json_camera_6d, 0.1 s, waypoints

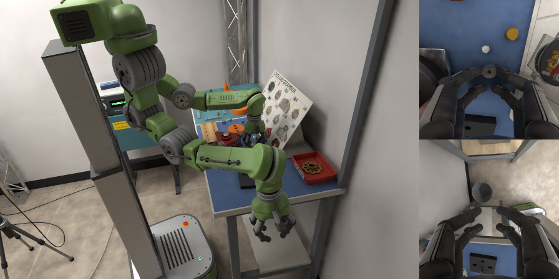R 177 253 719, 20 80 57, -97 25 -1, 25, tips 18 -20 146, 18 21 147, -18 21 147, -18 -20 147. L 217 33 1241, 10 82 56, 98 -17 8, 21, tips 19 18 146, 18 -19 146, -18 -11 144, -18 11 144. Base. Camera 759, -11 -82 -56
{"right": {"position": [0.177, 0.253, 0.719], "rotation": [0.154, 0.547, -0.823, -0.967, 0.255, -0.012], "gripper": 0.025, "thumb": [0.018, -0.020, 0.146], "index": [0.018, 0.021, 0.147], "middle": [-0.018, 0.021, 0.147], "ring": [-0.018, -0.020, 0.147]}, "left": {"position": [0.217, 0.033, 1.241], "rotation": [-0.163, -0.538, 0.827, 0.981, -0.174, 0.080], "gripper": 0.021, "thumb": [0.019, 0.018, 0.146], "index": [0.018, -0.019, 0.146], "middle": [-0.018, -0.011, 0.144], "ring": [-0.018, 0.011, 0.144]}, "base": [0.000, 0.000, 0.000]}

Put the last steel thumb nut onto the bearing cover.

{"right": {"position": [0.177, 0.253, 0.719], "rotation": [0.155, 0.544, -0.825, -0.969, 0.247, -0.019], "gripper": 0.025, "thumb": [0.018, -0.020, 0.146], "index": [0.018, 0.021, 0.147], "middle": [-0.018, 0.021, 0.147], "ring": [-0.018, -0.020, 0.147]}, "left": {"position": [0.216, 0.033, 1.240], "rotation": [-0.163, -0.538, 0.827, 0.981, -0.175, 0.079], "gripper": 0.005, "thumb": [0.019, 0.007, 0.142], "index": [0.018, -0.003, 0.141], "middle": [-0.018, -0.002, 0.140], "ring": [-0.018, 0.004, 0.141]}, "base": [0.000, 0.000, 0.000]}
